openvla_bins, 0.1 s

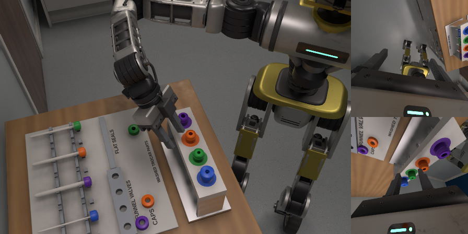R -3 47 894, 45 72 54, 45 -70 55, 44. L 416 -3 672, 0 62 79, -93 -29 23, 110. Base. Camera 910, 0 -62 -79

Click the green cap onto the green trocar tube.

116 121 140 128 128 128 102 128 128 128 128 128 128 255 128 128 128
